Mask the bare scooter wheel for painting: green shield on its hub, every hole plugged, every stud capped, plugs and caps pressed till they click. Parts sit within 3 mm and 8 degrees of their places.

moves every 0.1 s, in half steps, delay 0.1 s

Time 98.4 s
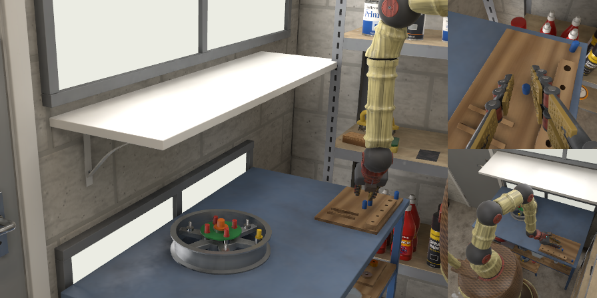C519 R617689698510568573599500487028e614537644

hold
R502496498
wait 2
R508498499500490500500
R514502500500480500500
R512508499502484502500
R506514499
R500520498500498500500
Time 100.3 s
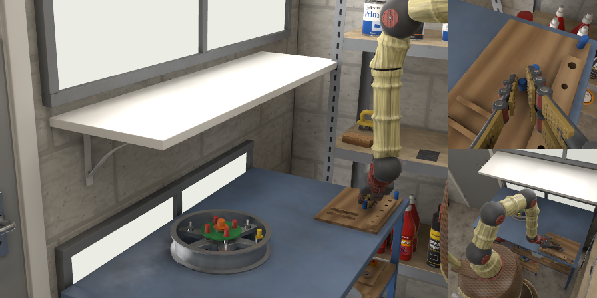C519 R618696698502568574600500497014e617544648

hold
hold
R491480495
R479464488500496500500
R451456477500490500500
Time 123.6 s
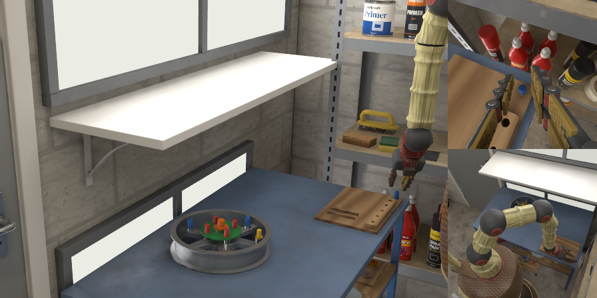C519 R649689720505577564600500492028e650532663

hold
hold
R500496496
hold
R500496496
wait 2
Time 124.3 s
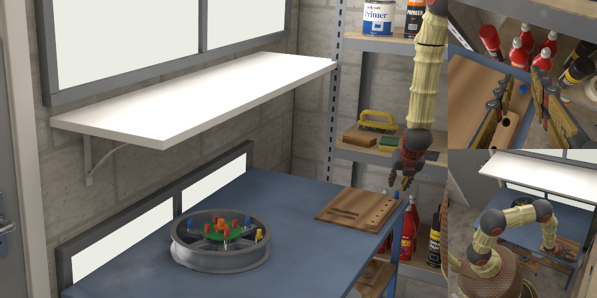C519 R649689720505577564600500492028e650532663

hold
R502506496
R501516494
R501524494
R500524496
R500518496
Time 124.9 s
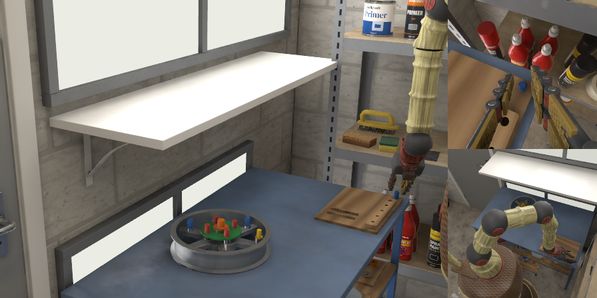C519 R649693719506577564600500492028e649535664

R502510496500500500480
R502502498
hold
hold
hold
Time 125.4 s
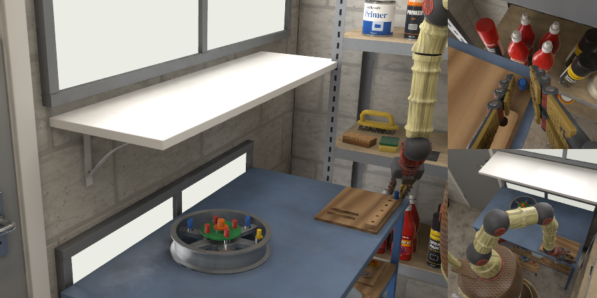C519 R649696719506577564600500492021e649538665

hold
hold
R493480493
R482460482500498500494
R456450465500492500500
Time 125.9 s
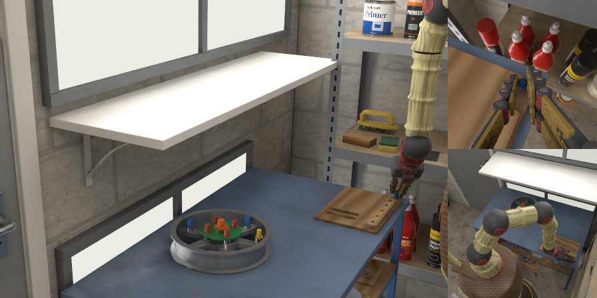C519 R647692718505577564600500492013e648535663

R434456445500488500500
R418464434500486500500
R412470431500484502500
R412474431500482502500
R412478431500482502500
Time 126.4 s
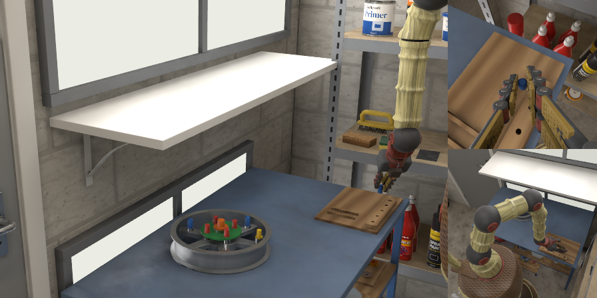C519 R626683702497576564600500505013e633526651

R412482431500482500500
R412482431500482500500
R410484429500482502500
R410486429498480502500
R412488429498480500500
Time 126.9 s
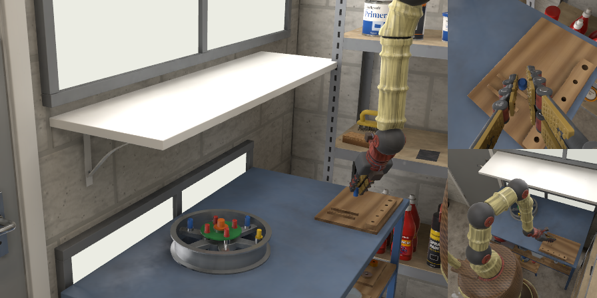C519 R603680684487576563598500521013e618522635

R412488429498482500500
R410488427500482502500
R410488429500482502500
R412490429498482502500
R412492431498484500500
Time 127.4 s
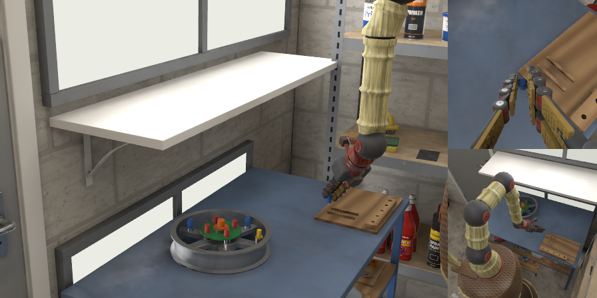C519 R581677667478576561594500535013e608520621

R412492431498486500500
R410492431498486502500
R412492431500486502500
R414494431500488500500
R412494431498488500500
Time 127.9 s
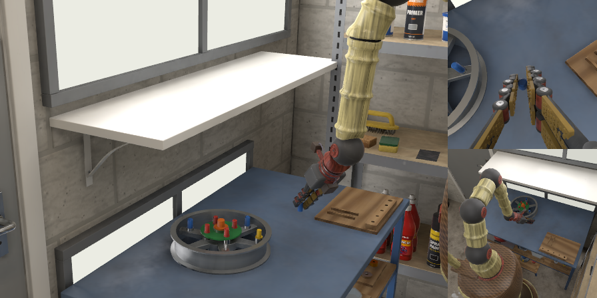C519 R558676648470576558589499546013e598520605

R412494431498490500500
R412494433498490502500
R414496433498492502500
R414498433498492502500
R414498431500494500500
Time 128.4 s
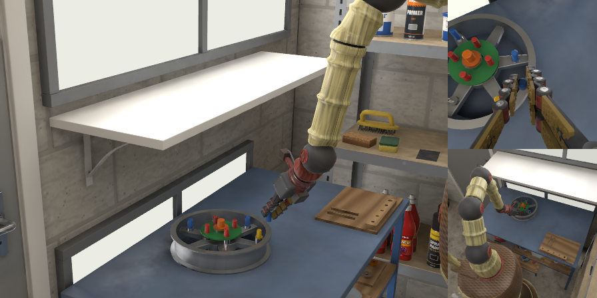C519 R534676630466576555585500553013e589522591

R414500431500494500500
R414500433
R425504440498496502500
R436506449
R458510466
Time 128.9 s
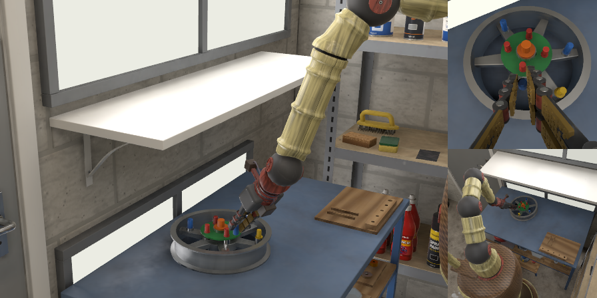C519 R511678613464576554583499556013e581528578

R476512481
R493508493
hold
hold
hold
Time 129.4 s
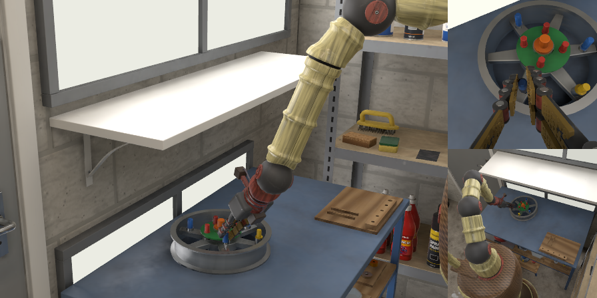C519 R506680609463576553582500557013e579532575

hold
R502498504
R505498506
hold
hold
hold
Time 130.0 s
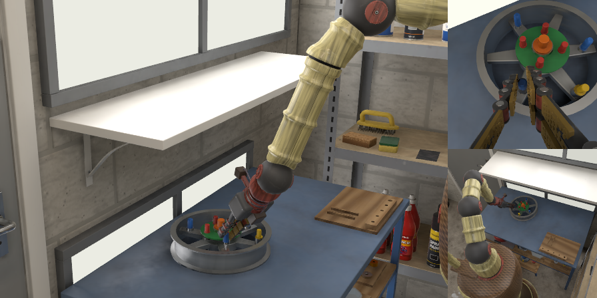C519 R506680609463576553582500557013e579532575

R504502504
R504508504
R502510504
R502510502
R504516502
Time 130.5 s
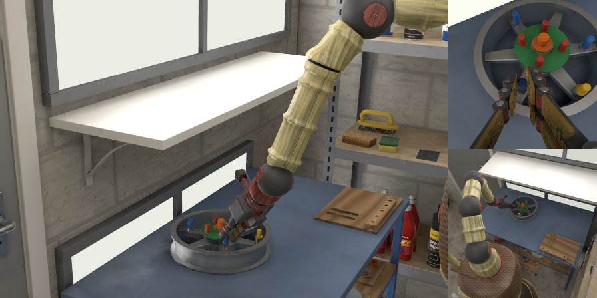C519 R506683610463576553583500556013e578535575

R506526501
R508528503
R510526503
R514528500
R516536500
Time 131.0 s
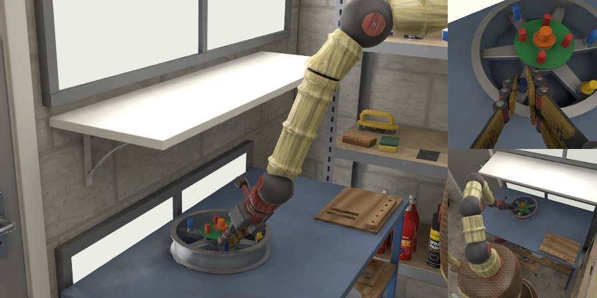C519 R506687609462575554583501556014e577539575

R516536502
R516528502
hold
hold
R513518505
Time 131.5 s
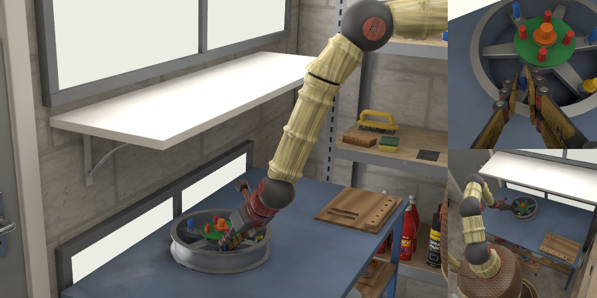C519 R506688609462575554582501557013e577541574

R509508505
R507500505
R505492506
R505490506
hold
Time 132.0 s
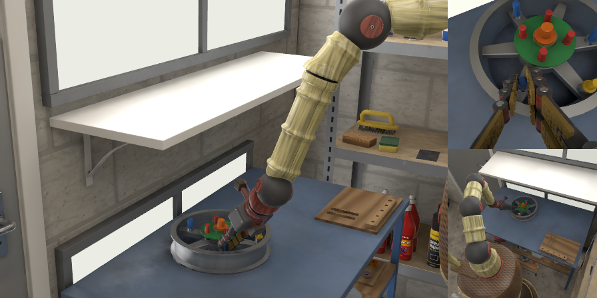C519 R506688609463576553582500557013e577540575

R504490504500500500500
Re488498501
hold
hold
R504490504500500500510
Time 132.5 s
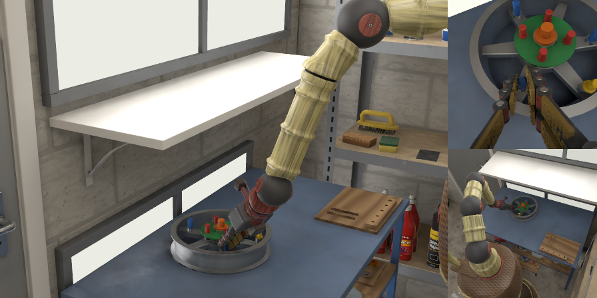C519 R506688609463577553582500557013e577539575

R504490504500500500509
hold
hold
R502490504
hold
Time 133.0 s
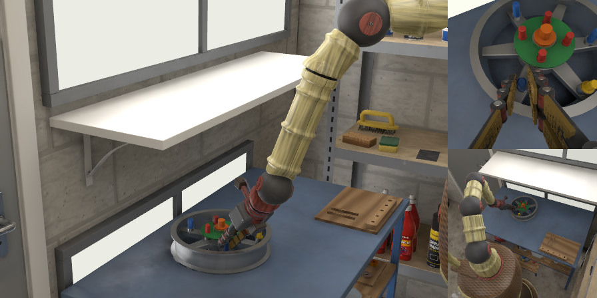C519 R507687610463577553582500557021e577538575

R502494502
R502478500
R504458500500500502540
R516436502500500502540
R532422503500502500540
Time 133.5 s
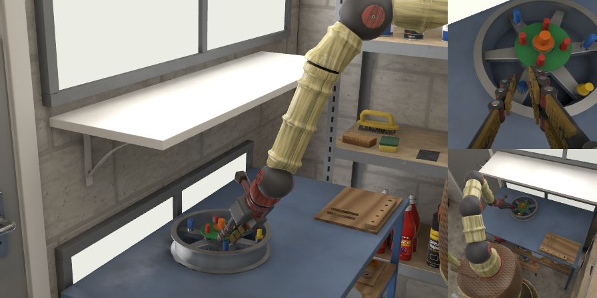C519 R507680610463576553582500557022e579531575

R553420504500502500540
R569432505500500500540
R577450504500500498540
R573464504500500498540
R561478505502502500540
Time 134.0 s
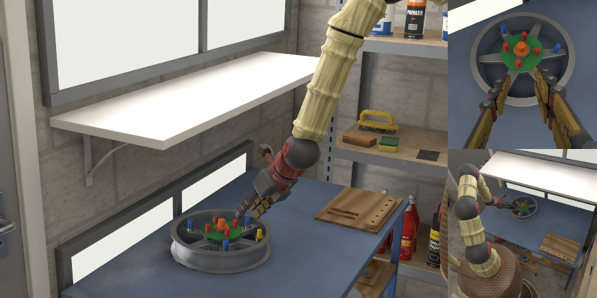C519 R524664610463577552582501557048e590514576

R547486505502502500540
R528492501500500498533
R512496501
hold
hold
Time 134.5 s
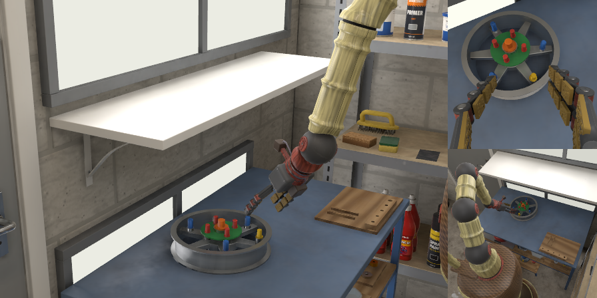C519 R530663610463577553582500557090e592511576

hold
hold
hold
hold
hold
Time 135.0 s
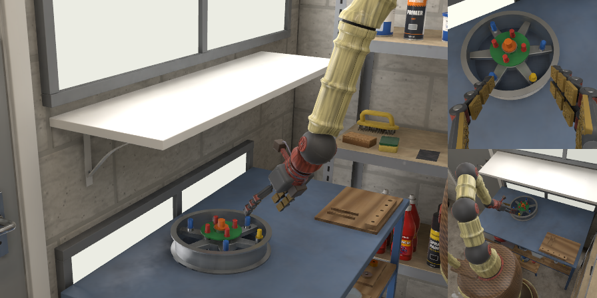C519 R530663610463577553582500557090e592511576

hold
hold
hold
hold
hold
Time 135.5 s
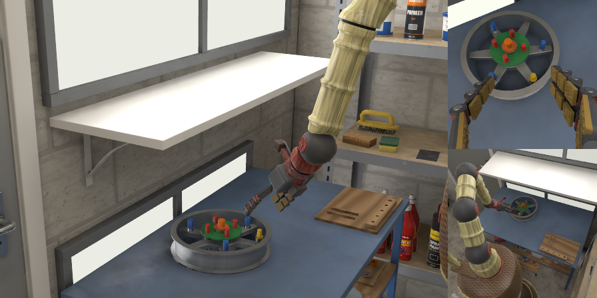C519 R530663610464577553582500557090e592511576

done
